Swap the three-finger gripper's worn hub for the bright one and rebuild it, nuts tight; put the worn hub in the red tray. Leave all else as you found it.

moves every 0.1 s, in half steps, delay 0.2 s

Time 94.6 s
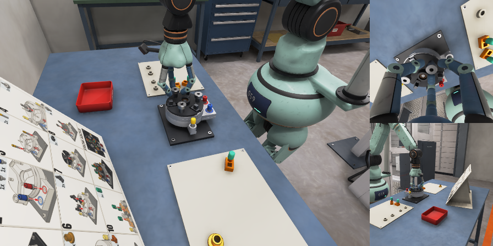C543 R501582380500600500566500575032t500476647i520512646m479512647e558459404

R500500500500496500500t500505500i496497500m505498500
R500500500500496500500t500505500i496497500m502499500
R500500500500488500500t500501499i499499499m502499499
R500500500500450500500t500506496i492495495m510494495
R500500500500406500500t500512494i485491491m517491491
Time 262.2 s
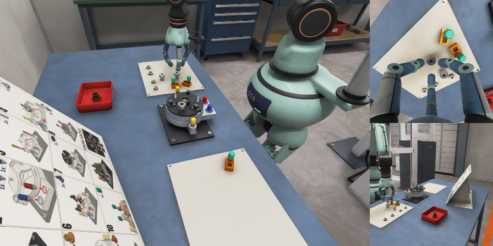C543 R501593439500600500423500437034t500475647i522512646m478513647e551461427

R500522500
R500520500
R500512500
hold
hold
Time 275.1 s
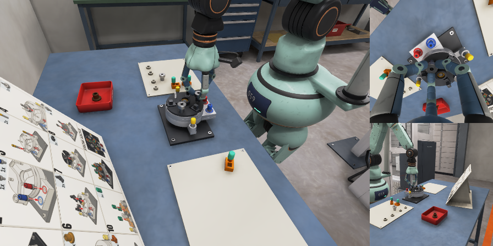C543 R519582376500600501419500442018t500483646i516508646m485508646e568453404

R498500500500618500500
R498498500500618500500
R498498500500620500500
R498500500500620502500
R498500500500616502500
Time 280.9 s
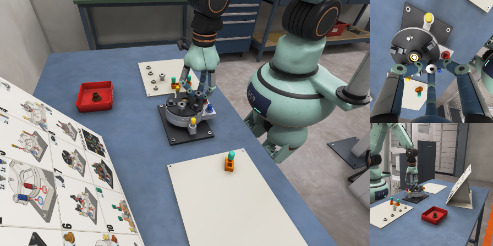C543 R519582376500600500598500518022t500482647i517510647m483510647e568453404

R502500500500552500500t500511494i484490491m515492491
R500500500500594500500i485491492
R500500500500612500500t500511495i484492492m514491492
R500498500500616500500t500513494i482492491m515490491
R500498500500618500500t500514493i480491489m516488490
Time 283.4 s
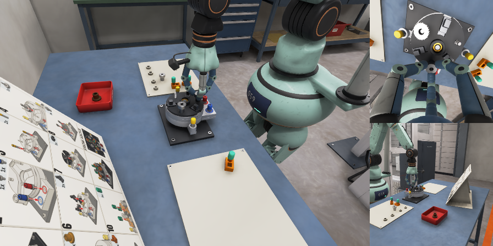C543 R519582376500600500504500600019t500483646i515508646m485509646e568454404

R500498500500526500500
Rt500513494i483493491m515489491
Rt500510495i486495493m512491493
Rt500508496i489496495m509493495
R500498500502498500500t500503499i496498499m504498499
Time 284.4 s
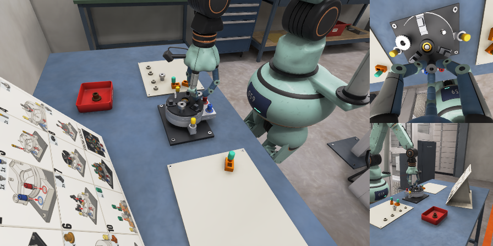C543 R519582376500600500542500591024t500481646i517510646m483510647e568454404

R500500500500386500500t500498501m498501501
R500500500500382500500i501501501
R500500500500382500500
R500500500500382500500t500499500
R500500500500382500500
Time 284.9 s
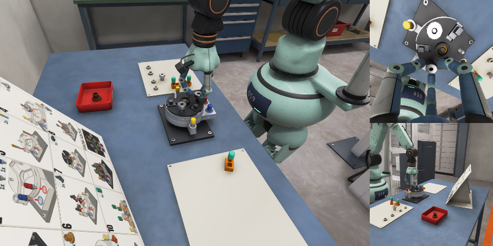C543 R519582376500600500453499588031t500477646i520511646m480512647e568453404

R500500500500380500500
R500500500500382498500
R500500500500382498500
R500500500500382500500
R500500500500384500500
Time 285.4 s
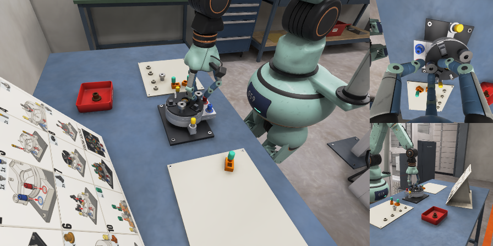C543 R519582376500600500400500497031t500476646i520512647m480512647e568453404

R500500500500382500500
R500500500500382500500
R500500500500380500500
R500500500500380500500
R500500500500382500500
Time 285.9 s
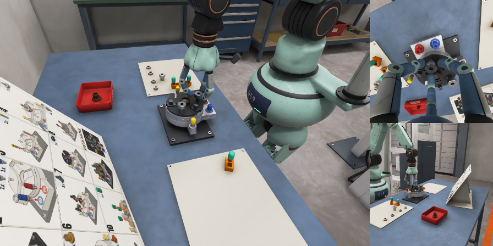C543 R519582376500600500458500409031t500476646i520512647m480512647e568453404

R500500500500384500500
R500500500502380500500
R500500500502380500500
R500500500500380500500
R500500500500382500500
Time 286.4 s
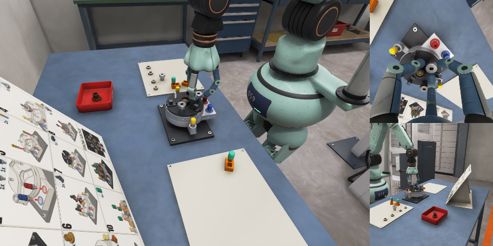C543 R519582376500600500563500422031t500476646i520512647m480512647e568453404

R500500500500384500500
R500500500500390500500
R500500500500430500500
hold
hold
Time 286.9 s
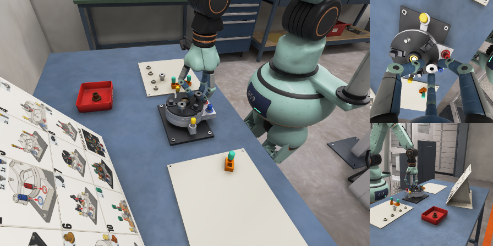C543 R519582376500600500599500515031t500476646i520512647m480512647e568453404

hold
R500500500500500500500
Rt500504500i495497500m505497500
R500500500500502500500
Rt500504501m505497500
R500500500500504500500t500504500m505497499
Rt500505500i499500499m501499499
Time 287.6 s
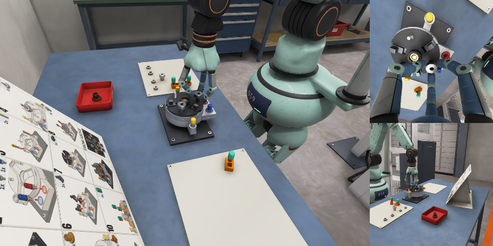C543 R519582376500600500598500520025t500479646i518510647m483510647e568453404

R500500500500502500500t500501499i498499499m502499499
R500500500500512500500t500506497i490494495m509495495
R500500500500552500500t500512494i483490491m517490491
R500500500500594500500
R500500500500614500500i483492492
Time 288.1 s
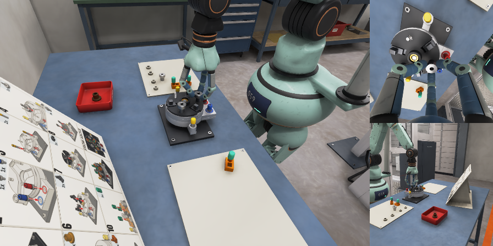C543 R519582376500600500599500514022t500481647i517509647m484510647e568453404

R500500500500618500500t500513494i481492490m517489490
R500500500500618500500t500515493i479491489m518488489
R500500500500618500500t500516492i478491488m519487488
R500498500500618500500
R500498500500620500500
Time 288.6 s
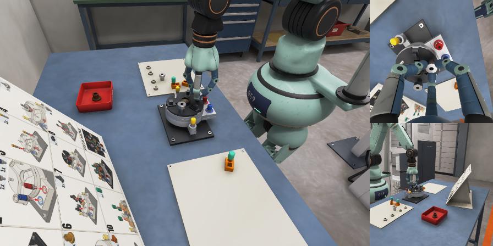C543 R519582376500600500565500424019t500483646i516508646m486509646e568454404

R500500500500618500500
R500500500500616500500
R500498500500616500500
R500498500500618500500
R500500500500620500500
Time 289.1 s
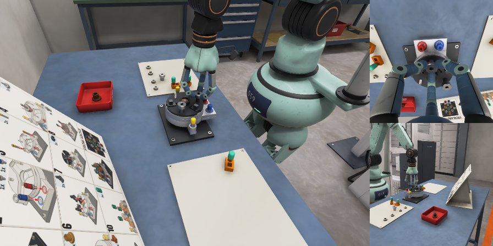C543 R519582376500600500461500408019t500483646i516508646m486509646e568454404

R500500500500618500500
R500498500500618502500
R500498500500620502500
R500500498500618500500
R500500500500618500500
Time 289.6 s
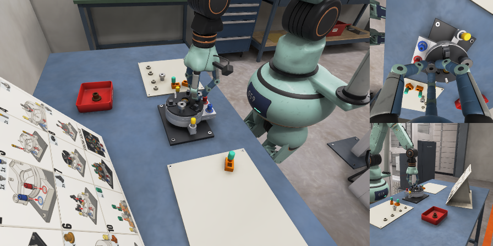C543 R519582376500600500400500495019t500483646i515508646m486509646e568454404

R500498500500616500500
R500500500500618500500
R498500500500618502500
R498498500500618502500
R500500500500618500500
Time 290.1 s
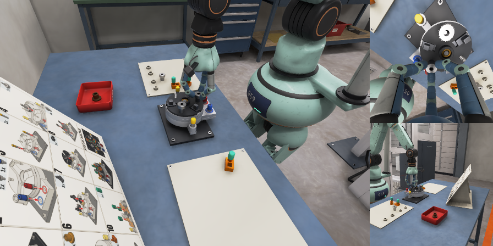C543 R519583376500600500451500587019t500483646i515508646m485509646e568454404

R500500500500610500500
R500498500500572500500
hold
R498500500500504500500t500513494i482493490m517488490
Rt500511495i484495492m514490492
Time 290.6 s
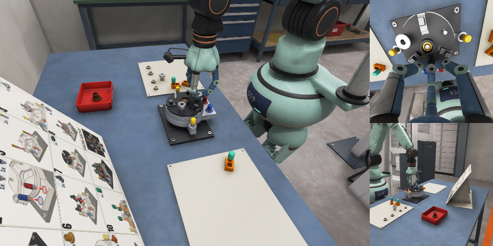C543 R519583376500600500543500590019t500483646i515508646m485509646e568454404

Rt500508497i488496495m511492495
R500500500500498500500t500503499i496498498m504497498
Rt500499500i501500500m500501500
R500500500500496500500t500497500i503501500m498502500
R500500500500488500500t500495499i504502499m497502499
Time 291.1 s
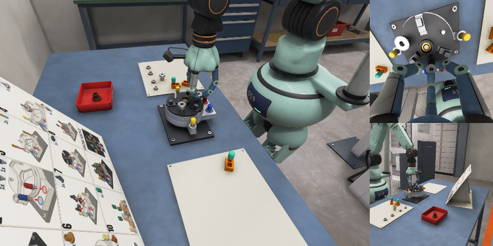C543 R519582376500600500544500590020t500482646i515509647m484509647e568454404

R500500500500448500500m497502499
R500500500500406500500t500498500i503501500
R500500500500386500500m498501500
R500500500500384500500t500499501
R500500500500382500500
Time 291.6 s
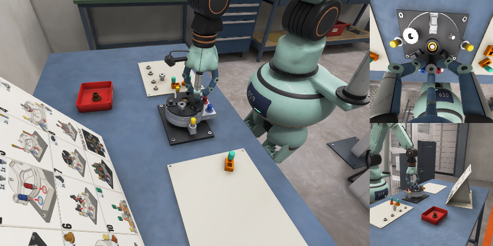C543 R519582376500600500507500600029t500477646i519511646m481511646e568454404

R500500500500382500500
R500500500500382500500i501501500
R500500500500380500500
R500500500500380500500
R500500500500382500500
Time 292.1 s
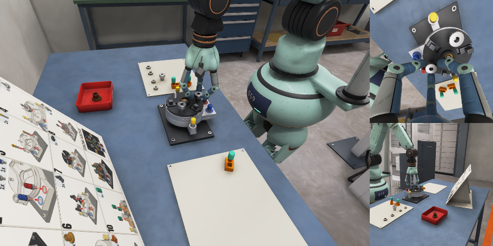C543 R519582376500600500414500552031t500476647i520511646m480511646e568454404

R500500500500382500500
R500500500500382500500
R500500500500380500500
R500500500500382500500
R500500500502382500500
